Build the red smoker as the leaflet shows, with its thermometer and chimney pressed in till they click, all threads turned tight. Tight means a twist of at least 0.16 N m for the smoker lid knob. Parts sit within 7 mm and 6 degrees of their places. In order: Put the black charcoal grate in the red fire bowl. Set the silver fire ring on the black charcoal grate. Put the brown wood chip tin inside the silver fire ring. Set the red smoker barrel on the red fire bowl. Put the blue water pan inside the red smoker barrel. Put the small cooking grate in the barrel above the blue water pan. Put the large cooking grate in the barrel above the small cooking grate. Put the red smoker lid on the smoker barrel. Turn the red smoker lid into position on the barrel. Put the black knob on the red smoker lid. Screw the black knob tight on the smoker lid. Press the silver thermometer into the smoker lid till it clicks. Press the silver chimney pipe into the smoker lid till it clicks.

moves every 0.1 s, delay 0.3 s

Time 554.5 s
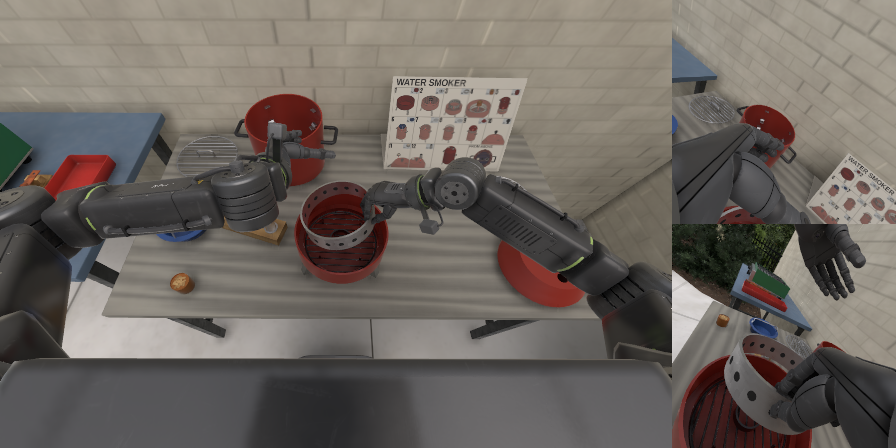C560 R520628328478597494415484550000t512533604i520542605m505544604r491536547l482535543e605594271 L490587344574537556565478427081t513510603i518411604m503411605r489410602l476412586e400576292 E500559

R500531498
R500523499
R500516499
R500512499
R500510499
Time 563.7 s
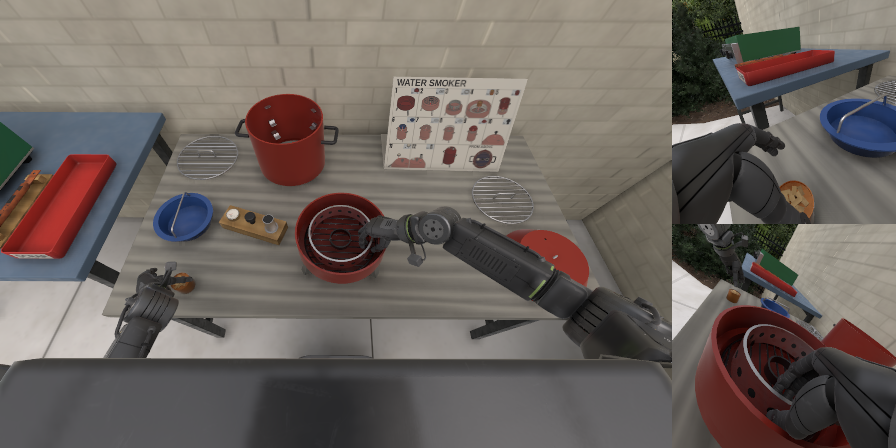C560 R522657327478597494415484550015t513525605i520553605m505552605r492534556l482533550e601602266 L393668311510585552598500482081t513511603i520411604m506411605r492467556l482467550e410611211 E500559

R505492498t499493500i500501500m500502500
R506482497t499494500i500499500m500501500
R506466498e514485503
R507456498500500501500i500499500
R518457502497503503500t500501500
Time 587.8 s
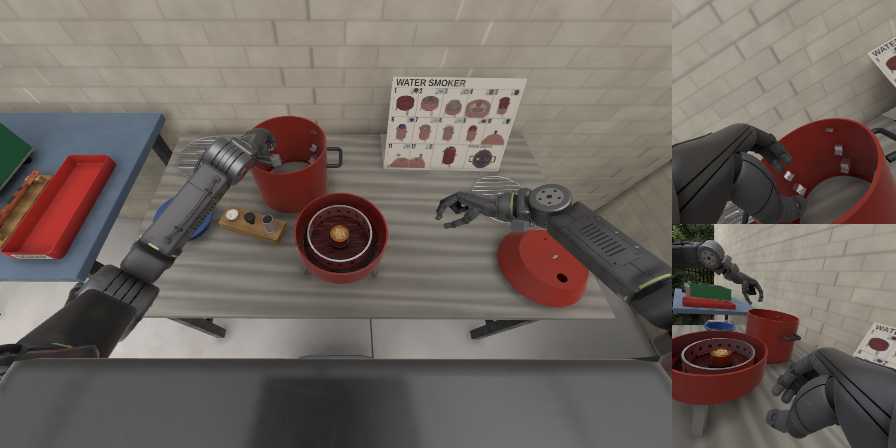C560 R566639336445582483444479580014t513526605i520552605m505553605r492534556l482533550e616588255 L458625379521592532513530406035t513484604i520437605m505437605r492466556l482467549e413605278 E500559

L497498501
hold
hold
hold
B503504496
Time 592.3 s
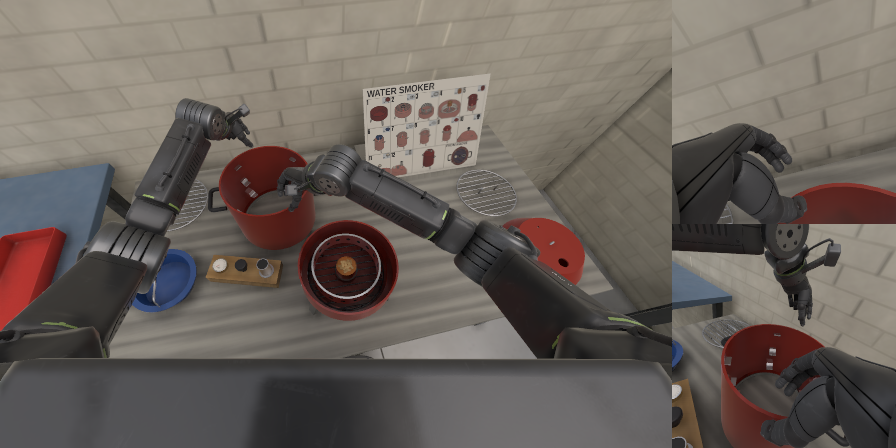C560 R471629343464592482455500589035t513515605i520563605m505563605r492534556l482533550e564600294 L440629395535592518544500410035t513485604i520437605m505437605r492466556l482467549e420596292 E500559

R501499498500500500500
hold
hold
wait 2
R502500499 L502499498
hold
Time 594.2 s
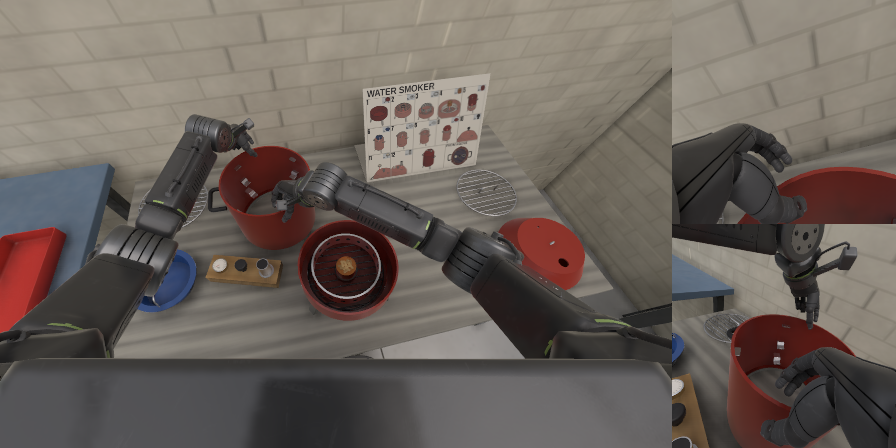C560 R467639342465592483456500590035t513515605i520563605m505563605r492534556l482533550e559603292 L440638395536592517544500410035t513485604i520437605m505437605r492466556l482467549e422598291 E500559

hold
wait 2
Rt500506500i500494500m500496500 Lt500495500i500504500m500505500
hold
Rt500506500i500494500m500496500 Li500504500m500505500
Rt500505500i500494500m500496500 Lt500497500i500504500m500505500
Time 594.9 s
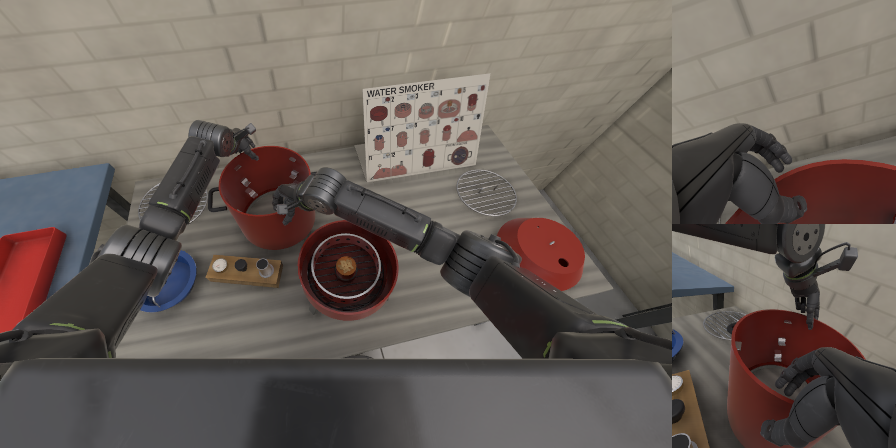C560 R467641342465592483456500590035t513515605i520563605m505563605r492534556l482533550e559603291 L440641395536592517544500410035t513485604i520437605m505437605r492466556l482467549e424598291 E500559

Rt500505500i500494500m500496500 Lt500497500i500504500m500505500
Rt500505500i500494500m500496501 Li500504500m500505500
Rt500505500i500494500m500496501 Lt500497500i500504500m500505500
Rt500505500i500494500m500495500 Lt500497500i500504500m500505500
Rt500505500i500494500m500494500 Lt500497500i500504500m500505500
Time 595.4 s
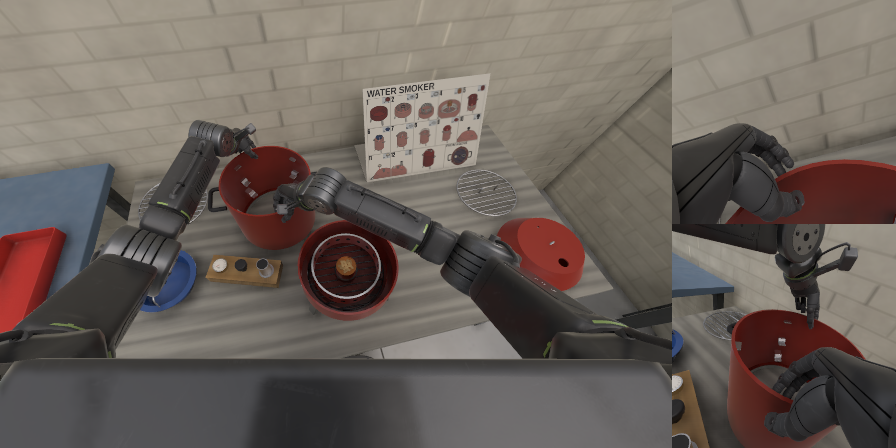C560 R467641342465592483456500590017t513525605i520553606m505556605r492534556l482533550e559603291 L440641395536592517544500410021t513478604i520444605m505446605r492466556l482467549e424598291 E500559

Rt500505500i500493500m500494500 Lt500497500i500504500m500505500
Rt500506500i499498500m500494500 Lt500497500i500504500m500505500
R501500498t500506499i499499499m500494499 Lt500496500i500504500m500505500
Rt500503499i499495499m500499499 Lt500496500i500505500m500504500
Rt502520491i497486495m499492495r500500499l500500499 Lt500496500i500505500m500500499
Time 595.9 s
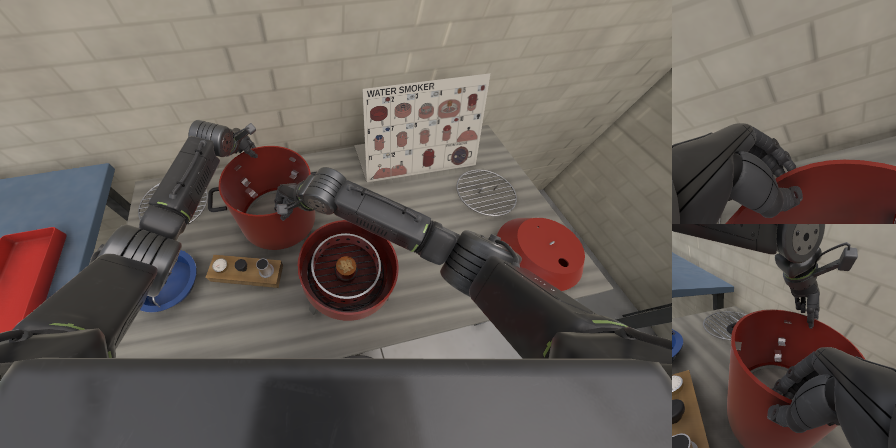C560 R467641342465592483456500590003t513532605i521546606m505548606r492534556l482533550e559603291 L440641395536592517544500410010t513474604i520450605m505454605r492466556l482467549e424598291 E500559

Rt505535478i494477489m499483489r500500497l501500498 Lt500496500i500505500
Rt508544465i491471483m498478485 L501499498t500496500i500504500m500500499
Rt508543466l501500498 Lt500493498i499504498m500505498
Ri491471483r500500498l501500498 Lt503475487i496513493m499514492r500500498l501500499
Rr500500498 Lt506462474i494521487m498521486l501500498
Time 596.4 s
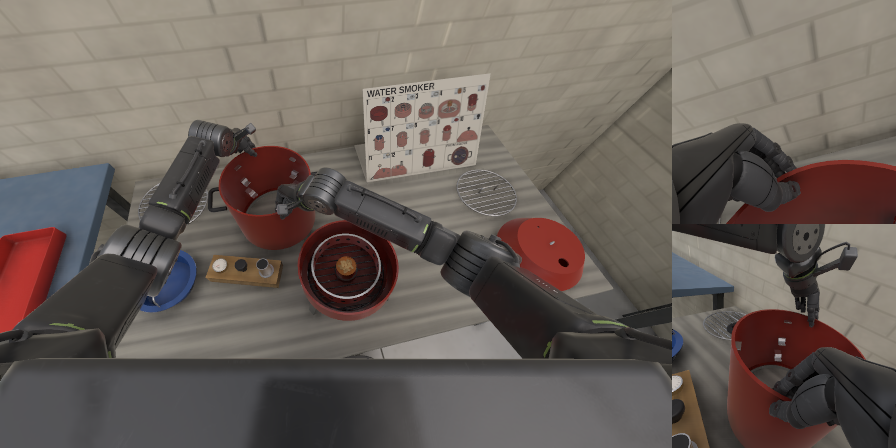C560 R467641342465592483456500590000t513535604i521545606m504544604r492534554l482533549e559604291 L440641395536592517544500410001t513469604i520456606m505454605r492466556l482467549e424598291 E500559

Rm498480486r500500498l500500498 Lt508459468i495523485m498523483r500500497
Li496524485m498523484l500500498
Rr500500498l500500498 Lt508460469i495523486r500500498l500500498
Lr500500498
Lr500500498l500500498
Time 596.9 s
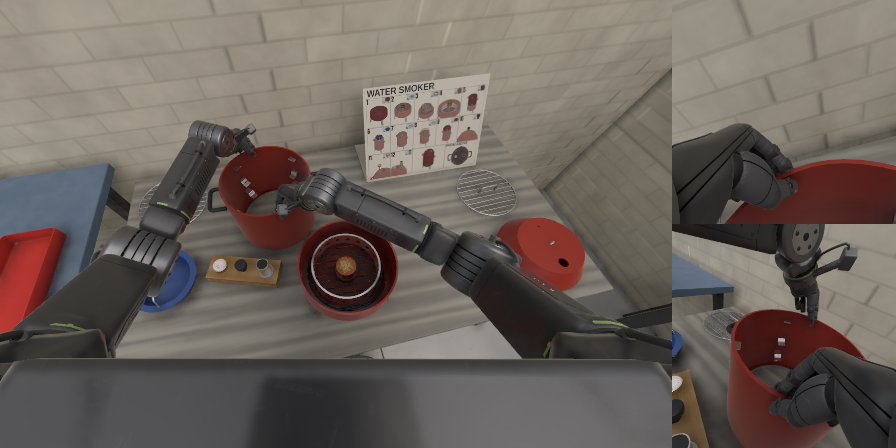C560 R467641342465592483456500590000t514535604i521545606m505544604r492534551l483533546e559604291 L440641395535592517544500410000t512466603i519458605m505456605r492467553l483467548e423599291 E500559

R501498499t507542466r500501498l500501499 L501497499
R501495499 L501494499r500500498l500499498
R501490499 L501489499
R501483499 L500482498
R501476498500500500500 L501475497r500499499l500499499
R502468495500499500500 L501467495
R503461494 L500459492500499500500
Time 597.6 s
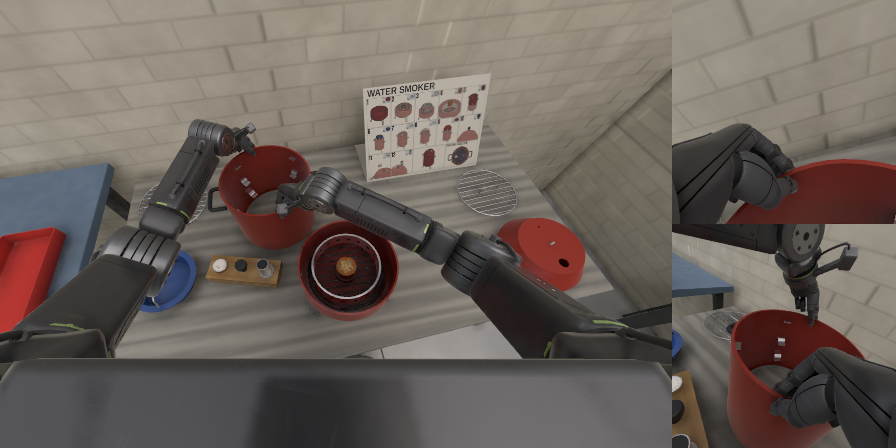C560 R467640341465592483456500590000t513535604i521545606m505544604r492534548l482534543e559603290 L440640395535592517544500410000t512466603i519458605m505456605r492467549l482466544e424598290 E500559

R504456490500497500500 L497455486500497500500r499499499
R505454485500495500500 L496452480500495500500
R506453481500493500500e510484512 L495452474500494500500e481497492
R507452480500492500500e510483513 L495452471500493500500e481496492
R508452479500492500500e511479515 L495451470500493500500e480493493
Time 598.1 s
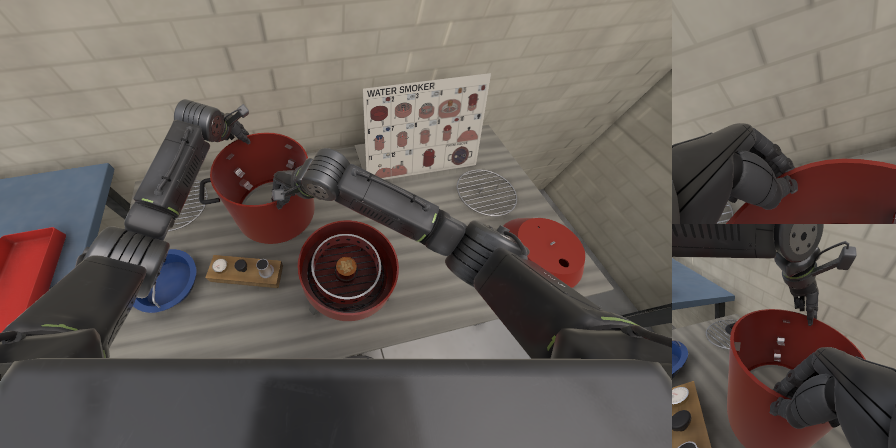C560 R468625339465592482454500589000t513535604i521545606m505544604r492534548l482534543e562599294 L439625391535592519547500412000t512466603i519458605m505457605r492465548l482465543e418598289 E500559

R507452479500492500500e513471518 L495452471500493500500e476486495
R507452480500492500500e516461522 L495451471500493500500e465472497
R507453480500492500500m498481487r500501499l500501499e517454523 L496451471500494500500e452451498
R507453480499493500500e517450522 L495451471499494500500e446434498
R507455480499493500500e515450519 L494454470499493499500e451427496
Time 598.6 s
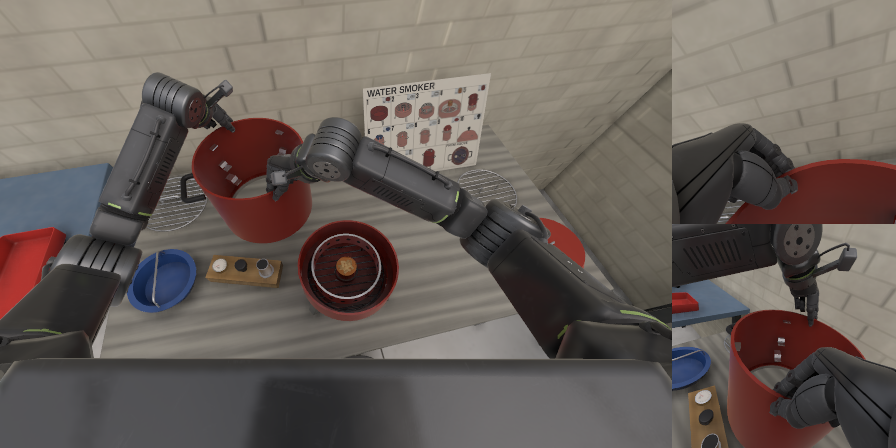C560 R470606331468592479445499583000t513535604i521545606m505544604r492534548l482534543e567590300 L437606381532592523556501417000t512466603i519458605m505456605r491465548l482465543e408594285 E500559

R507461483499494500500e511459514 L494462473498494499500e463436495
R506469487500495500500e508467510 L495470478499495499500e477451495
R504480492e504479506 L497480486e488470497
Re501488503 Le495485499
hold
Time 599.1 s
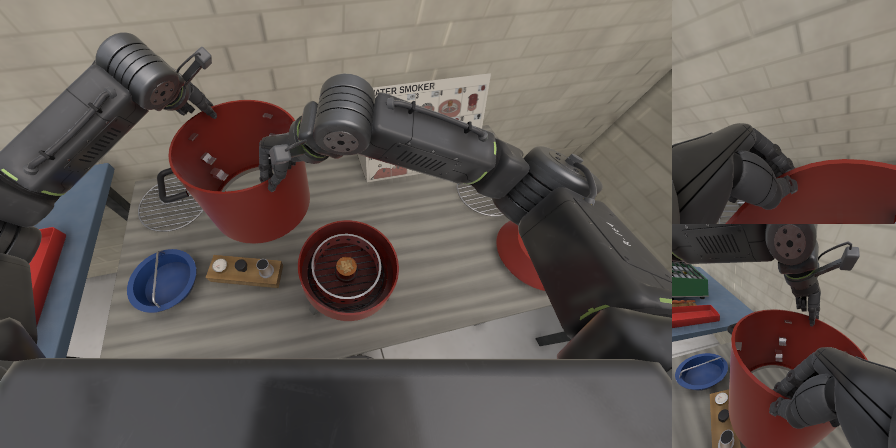C560 R472590324469592476438500578000t513535604i521545606m505544604r492535547l482535543e572574307 L435590371530592525562501422000t512466603i519458605m505456605r491465548l482465543e392572284 E500559

hold
hold
hold
hold
hold
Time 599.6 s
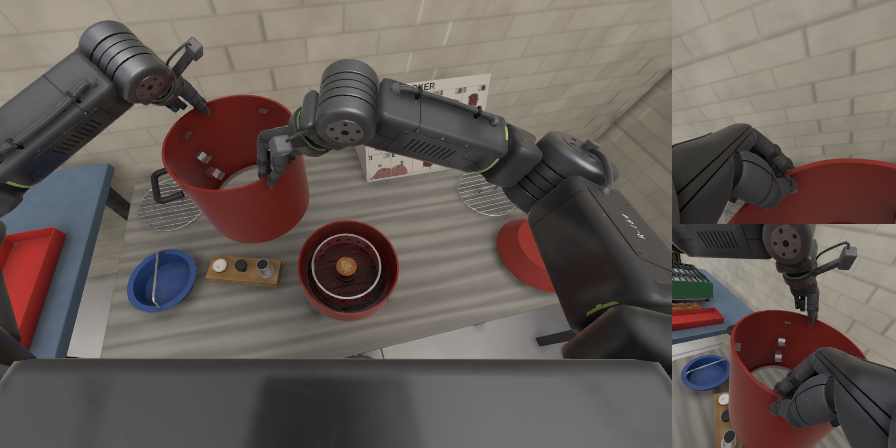C560 R473587323470592475437500577000t513535604i521545606m505544604r492535547l482535543e574569308 L434587369531592525564500423000t512466603i519458605m505456605r491465548l482465543e388565282 E500559

R502497497 L501497498t509460469m497523482r500499499
hold
hold
hold
B499499499
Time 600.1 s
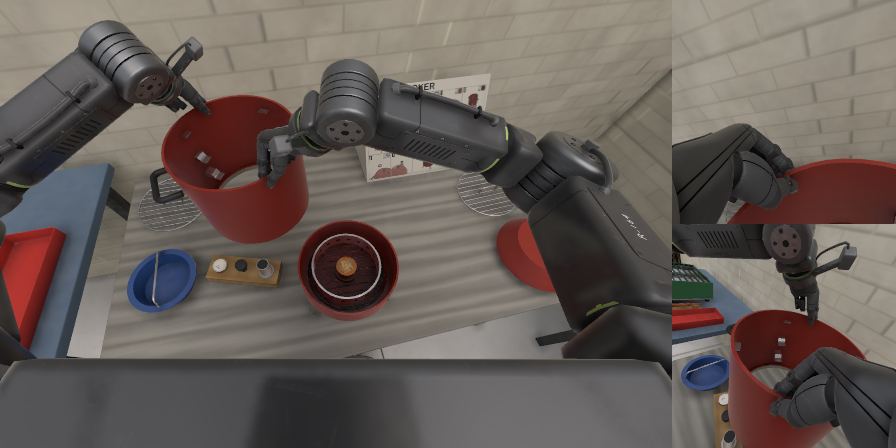C560 R473587323470592475437500577000t513535604i521545606m505544604r492535547l482535543e574569308 L434587369531592525564500423000t513466603i519458605m505457605r491465547l482465543e388565282 E500559

B494495494
Rt506542467i490471482m498481488r499501500 B483489484
B471481473
B460474464
B453470458
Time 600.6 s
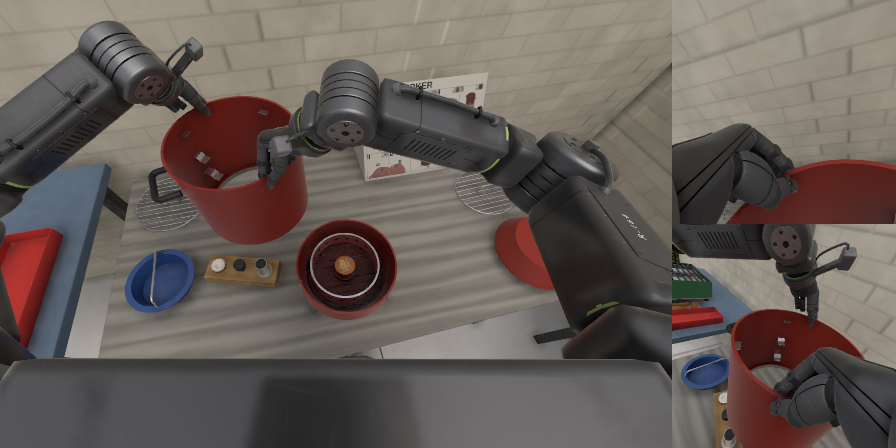C560 R473588323470592475437500577000t513535604i521545606m505544604r492535547l482535543e574569308 L435588369531592525563500423000t513466603i519458605m505457605r491464547l482465543e388565281 E500559

R504496495500499500500 B450468454
B451469455
B456472459
B463476465
B473482474
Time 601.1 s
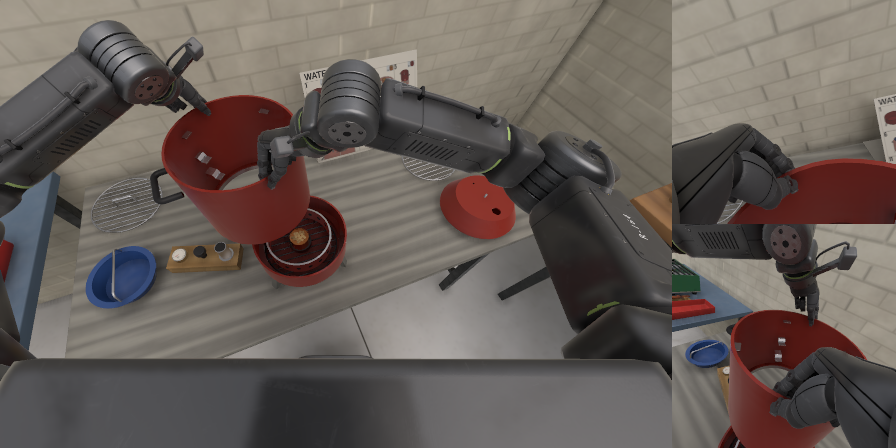C560 R473587323470592475436500577000t513535604i521545606m505544605r491536547l482535543e570569312 L434587369530592525563500423000t513466603i519458605m505457605r491464547l482465543e384565283 E500559

B485490485
hold
hold
hold
hold
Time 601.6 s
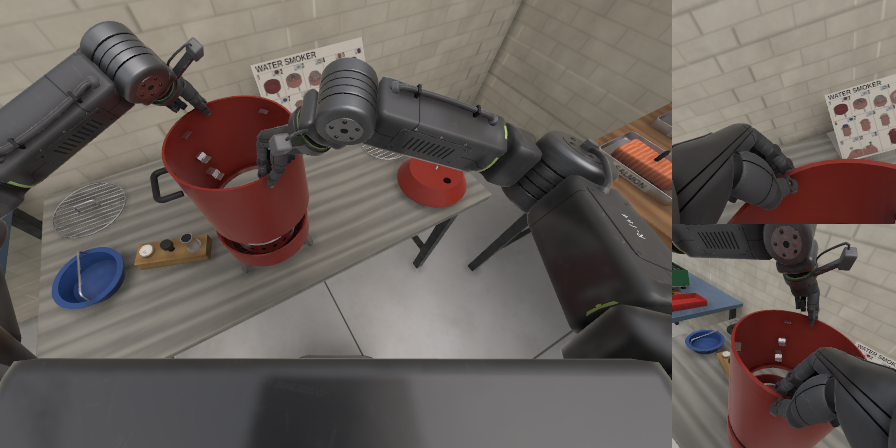C560 R472587324470592475436500577000t513535604i521545606m505544605r491536547l482535543e572569310 L434587370530592525564501423000t513466603i519458605m505457605r491464547l482465543e387565284 E500559

hold
hold
hold
hold
hold
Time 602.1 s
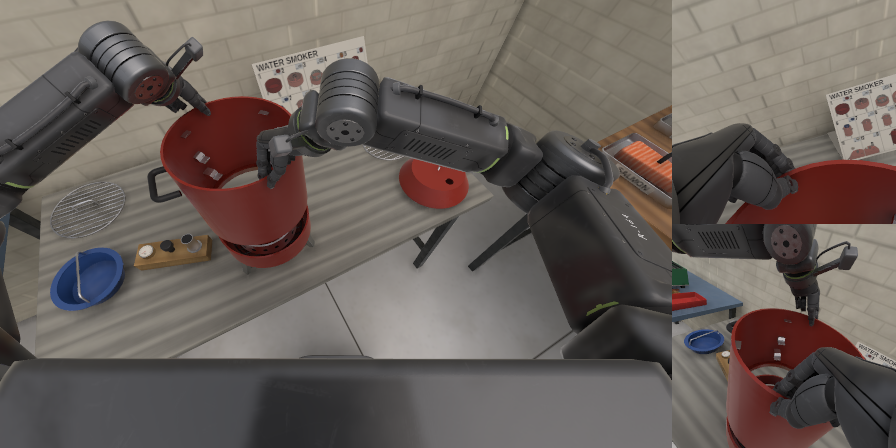C560 R473587323470592475436500577000t513535604i521545606m505544605r491536547l482535543e574569308 L435587369531592525563500423000t513466603i519458605m505457605r491464547l482465543e388565282 E500559

hold
Li494521487m498523483
hold
hold
R499504500 L498503499e499499499
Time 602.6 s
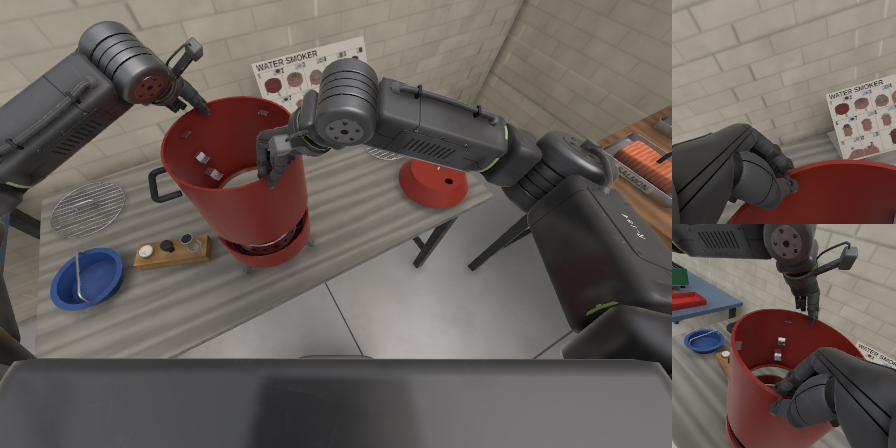C560 R473587323470592475436500577000t513535604i521545606m505544605r491536547l482535543e574569308 L434587369531592525563500423000t513466603i519458605m505457605r491464547l482465543e388565282 E500559

R496510501500499500500 L494510499500499500500e497496497
R496516501 L494516499e495495495
R498518499 L496518498e496494497
R500519498 L499518498e498498498
R502519498 L501518497e500502499
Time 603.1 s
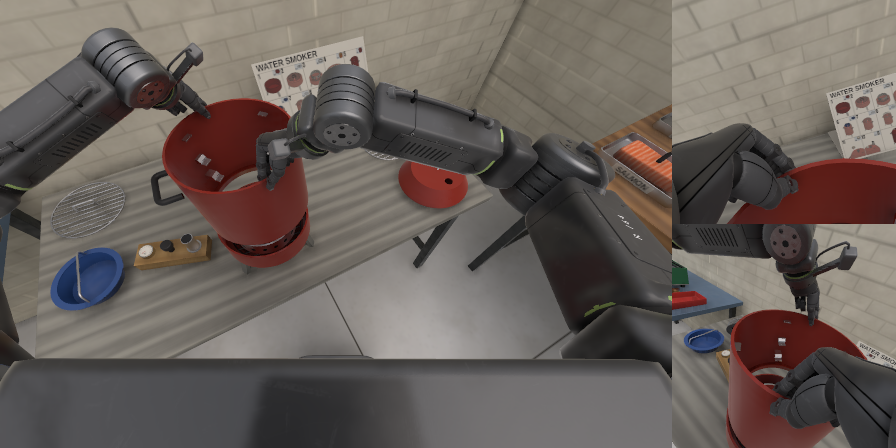C560 R472590324470592475436500577000t513535604i521544606m505543605r491536547l482535543e573570308 L433590369530592525564500423000t513466603i520458605m505457605r491464547l482465543e387565282 E500559

R502518498 L501517498e501506499
R502516498 L501516498e501507499
R501511498 L501510498e501504500
Le501501501
hold
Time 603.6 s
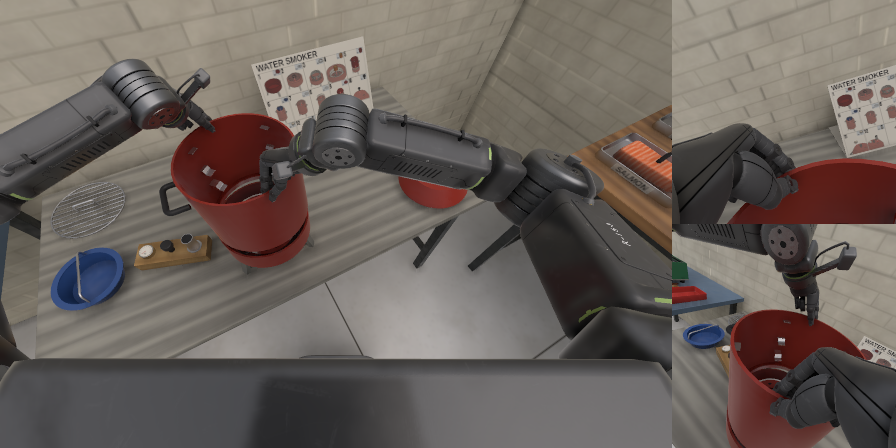C560 R471599324470592475436500577000t513535604i521544606m505543605r491536547l482535543e573575306 L432599369530592525564500423000t513466603i520458605m505457605r491464547l482465543e386564280 E500559

Rm498482488
R502497498500499500500
L501497498
hold
hold
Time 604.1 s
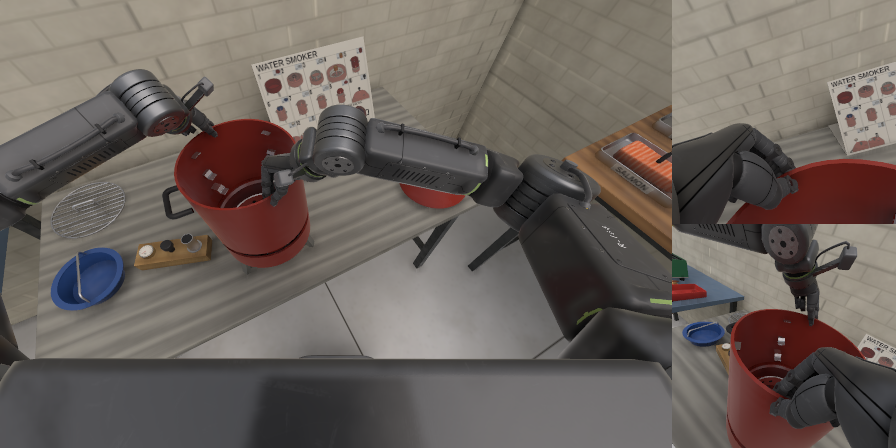C560 R471602324470592475436500577000t513535604i521544606m505543605r491536547l482535543e573577306 L432602369530592525564500423000t513466603i520458605m505457605r491464547l482465543e386565280 E500559

R501499498 L500498498
R500501497500500500500 L500500498
R500503497 L500502498
R501504498 L501504498
R501505498 L501504498
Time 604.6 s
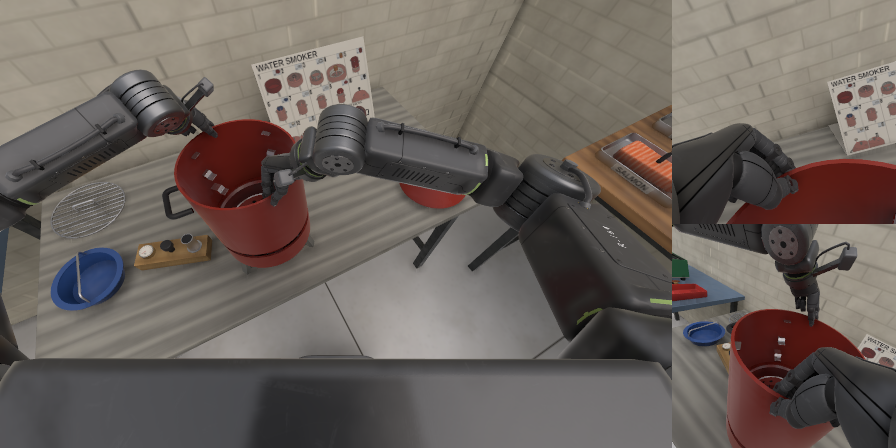C560 R471602324471592475435500576000t513535604i521544606m505543605r491536547l482535543e573577305 L432602369530592525564500423000t513466603i520458605m505457605r491464547l482465543e386566280 E500559

R502505498 L501504498
R502505498 L502504498
R503505499 L502504499
R503505499 L502504499
R502504499 L502503499
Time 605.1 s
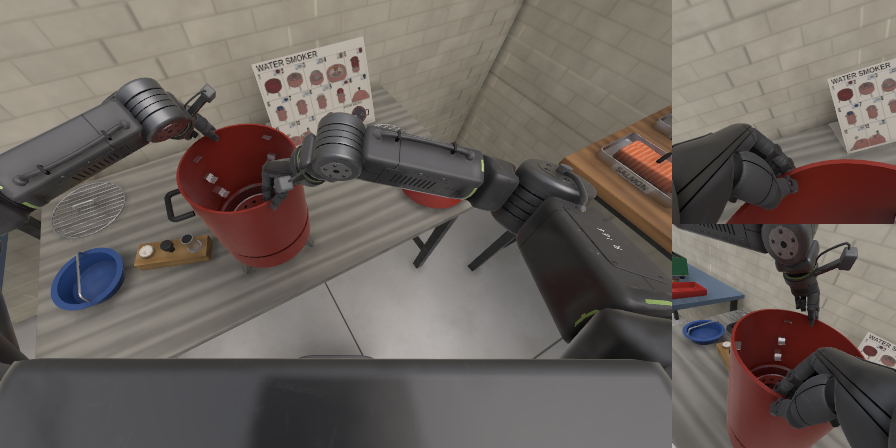C560 R471605324471592475436500577000t513535604i521544606m505543605r491536547l482535543e573578305 L432605369530592525564500423000t513466603i520458605m505457605r491464547l482465543e386567280 E500559

R502502499 L501501499
L501499498
hold
hold
R501497499 L501497499
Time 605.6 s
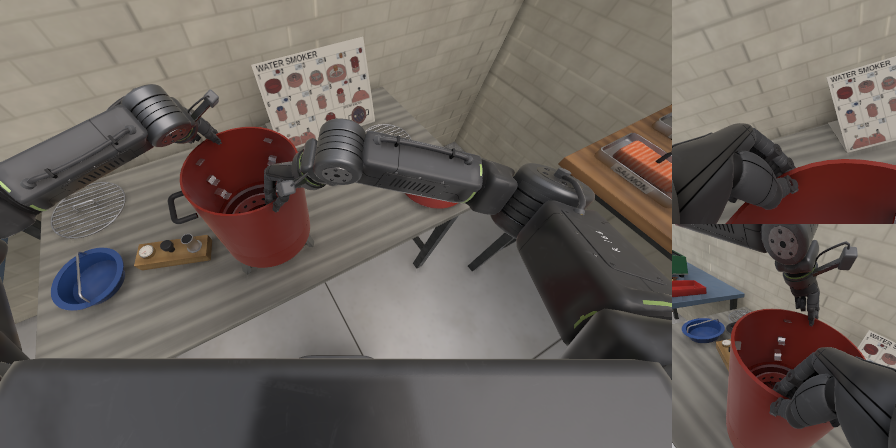C560 R471607324470592475436500577000t513535604i521544606m505543605r491536547l482535543e573579305 L432607370530592526564500423000t513466603i520458605m505457605r491464547l482465543e387568280 E500559

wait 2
Rt506542468m498483489
R501500498t502529484i494481491m499489494 L501499499t505472485i496513493m499515491
Rt500505498i499497499m500498499 Lt501495498i499502499m500503499
Rt500499500i500501500m501501500 Lt500501500i500499500m500499500
R502500498500500500500t501499500i500501500m502501500 Lt500501500i500499500m500499500
Rt501499500i500501500m501502500 Lt500501500i500498500m500498500
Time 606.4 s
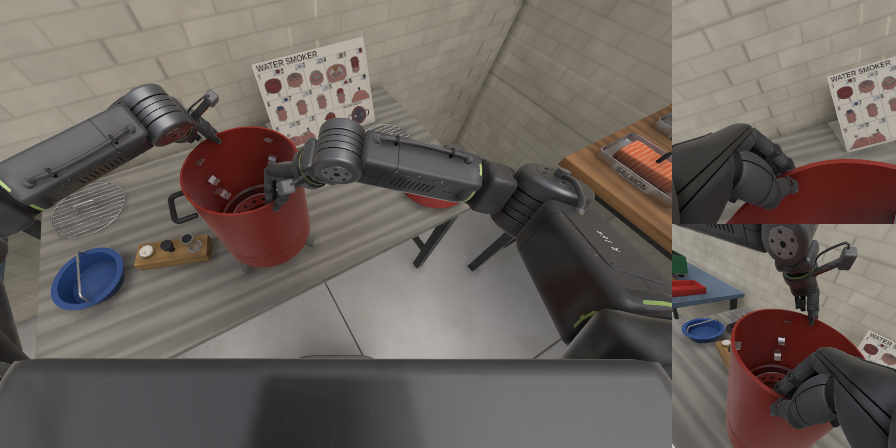C560 R471607325470592475436500577000t512534604i521545606m503544605r491536547l482535543e573579305 L432607370530592525564500423000t513467604i520458605m505457605r491464547l482465543e387568280 E500559

Rt500498500i500502500m501502500 Lt500501500i500498500m500498500
R501499499t500493500i500508499m500507500r500499502l500499502 Lt500506500i500492500m500493500r500500501l500501502
Rt500494500i500509498m500507500r500498503 Lr500501503l500502503
Rt500496500i499505499m500504500r500498505l501499505 Lt500503500r500503504l500502505
Ri499500500m500501500r500500504l500500503 Lr500501505l500500503
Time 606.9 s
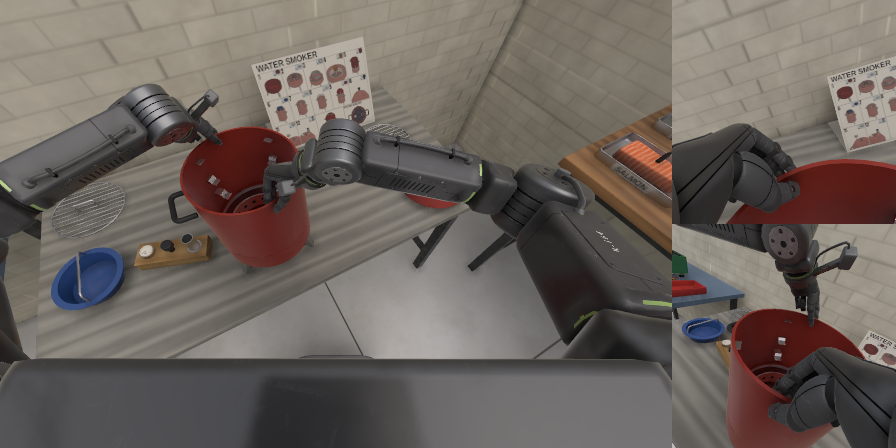C560 R471607325470592475436500577004t513531604i521548607m506547605r491536547l482535543e573580305 L432607370530592525564500423003t513470604i520455605m505453605r491464547l482465543e387568280 E500559

Rr500500502l500500502 Ll500500503
Rr500500502l500500501 Lr500499503
Rl500500501 Lr500500502
Rr500500502l500500501 Ll501500501
Rr500500502l500500501 Lr500500501
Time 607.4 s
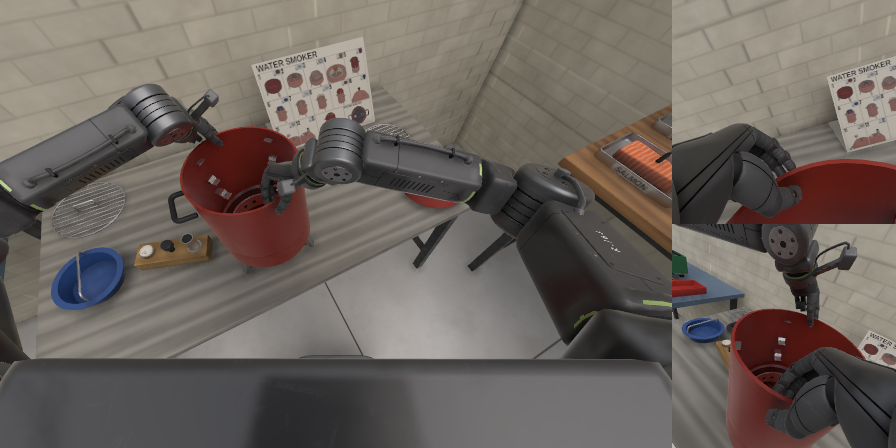C560 R471607325471592475436500577014t513526604i520553606m506553605r491534554l482534548e573579305 L432607370530592525564500423014t513474604i520448605m505448605r492466554l481467549e387568281 E500559

Lr500500501
Rl501500501
hold
hold
R501500500
Rl500499501
hold
R501499499
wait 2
R501491498t500496500i500504500m500504500 L502492498t500505500i500494500m500495499
R502481498t500494500i500505500m500506500 L501483498t500503500i500496500m500496499
R511470502500500501500m500505500 L493472497500497500500t500508500i500492500m500492500
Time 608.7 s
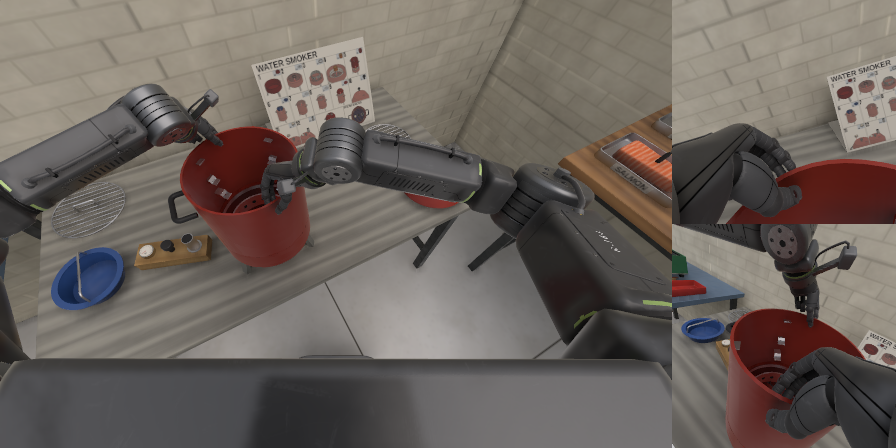C560 R471607325471592475436500577014t513526604i520553606m506553605r491534556l482533550e573579305 L432607370530592525564500423014t513474604i520448605m505448605r492466555l482467550e387568281 E500559

R522464509501501502500 L482467495499493500500t500512500i500489500m500488500
R539469518501501503500 L467473493498487501500t500516500i500485500m500484500e492483494
R552478525501501504500 L454484491496482501500t500518500i500483500m500483500e490480491
R560486530501501505500 L446493491496479501500t500518500i500482500m500483500e489477489
R564490532501502505500 L443497490495477501500t500517499i500484499m500483500e490478489
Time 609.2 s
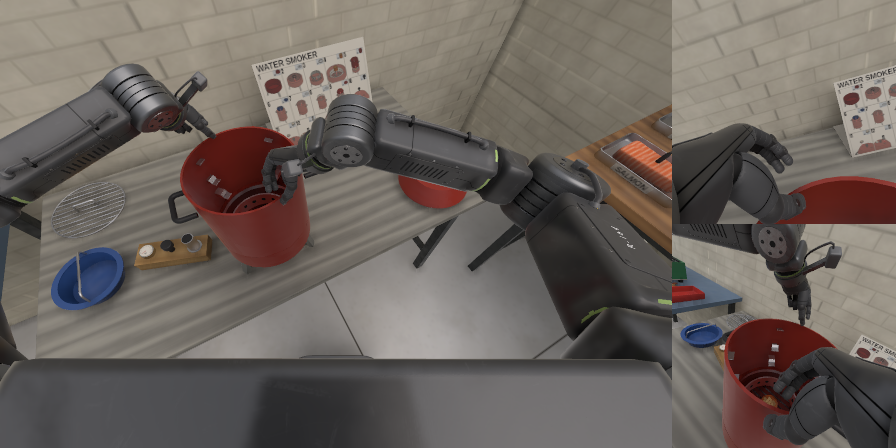C560 R475598327469592475436499577025t513520604i520558606m506558605r491534556l482533550e575576306 L429599369529592526568499426036t513485604i520436605m505436605r492466555l482467550e386565280 E500559

R566494529501502505500 L442501488495477502500i500490499e492479491
R568499524501502505500 L441505486495477502500i500495499e493483491
R569506517501501506500 L442511483495477501500
R570512511501501506500 L442516479496477501500
R569519505501501506500 L444523475496478501500
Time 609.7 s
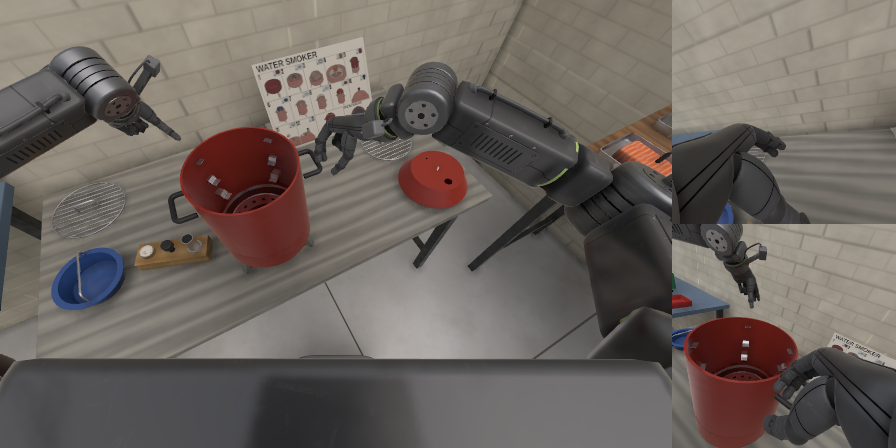C560 R500592339462590477438494578025t513520604i520558606m506558605r491534556l482533550e594572298 L405597366519594528587497451081t512510603i520412605m505411605r492466555l482467550e381556275 E500559

R568523500501502505500 L447527472496479501500
R567527495502502505500 L450532471496480500500
R566530492502501505500 L451534470496481500500
R565532489501501505500e524496458 L454537469496482500500
R563533487501501504500 L455538467496483500500
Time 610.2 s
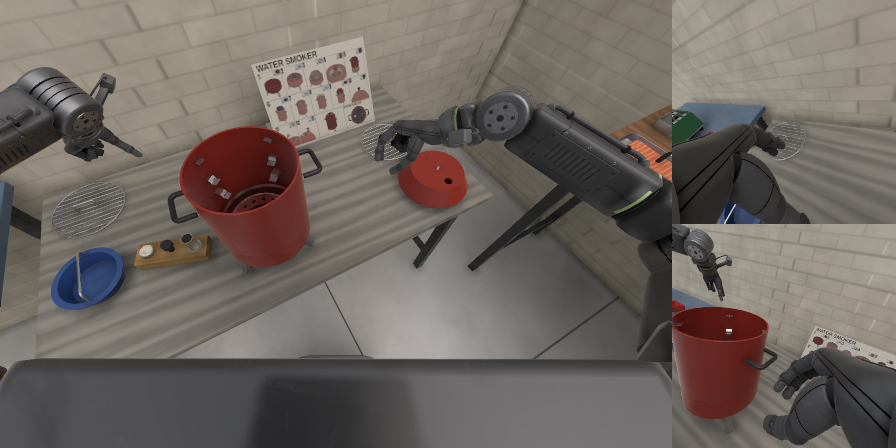C560 R531600343453586480441486579025t513520604i520558606m506558605r491534556l482533550e614573277 L379607356509596526599495484081t512510603i520411604m505411605r492466555l482467550e377555267 E500559

R560534486501501504500 L457540467497484499500
R555533485501501504500 L458541466497484499500
R544527487501501503500 L460542466497484499500
R532519490501500502500 L461543466497484499500
R518511494 L462544465497485500500
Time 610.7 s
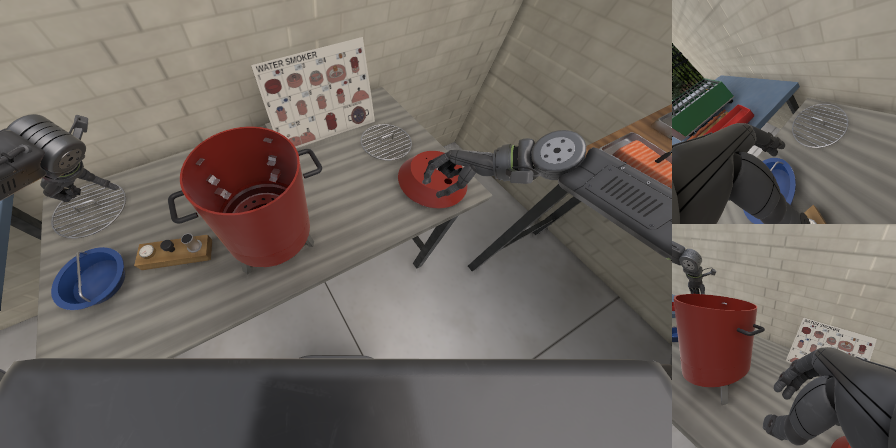C560 R555613339448583482443481580025t513520604i520558606m506558605r491534556l482533550e621572263 L361622344505597523600493507081t512510603i520411604m505411605r492466555l482467550e375557262 E500559

L463544465497486500500
R502501498500500500500 L463544465497486499500
L463544465497486499500
L465542466498486499500
L468539469498487500500
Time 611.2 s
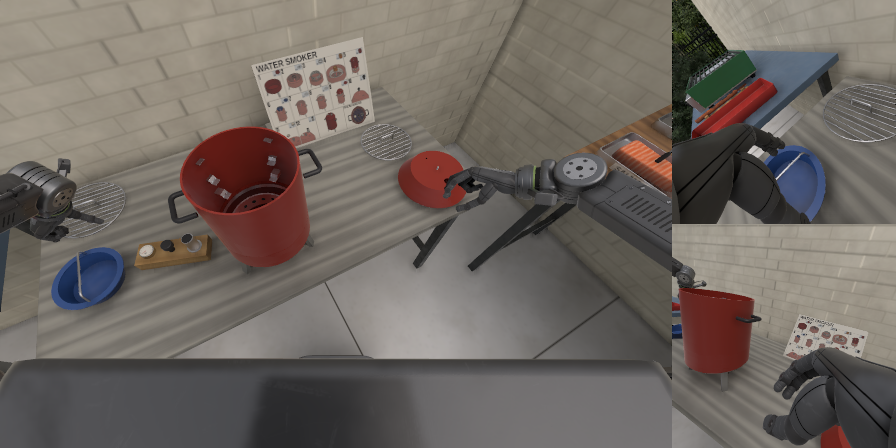C560 R565619336445582483444479580025t513520604i520558606m506558605r491534556l482533550e624572257 L343643328501598519595493531081t512510603i520411604m505411605r492466555l482467550e375562261 E500559

L475531475498490500500
L482522482499493500500
L489512489
hold
hold
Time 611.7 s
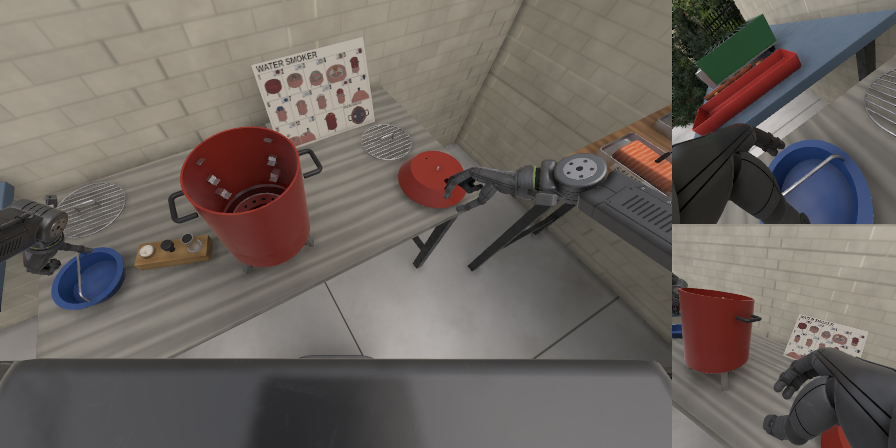C560 R565619336445582483444479580025t513520604i520558606m506558605r491534556l482533550e624572257 L331657317500599516589493546081t512510603i520411604m505411605r492466555l482467550e378569263 E500559

hold
L501499499
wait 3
Li499500500r500500501
Lr500503510l501502505
Li498500500m499500500r498491534l501500522
Lm498500500r497462545l497481538
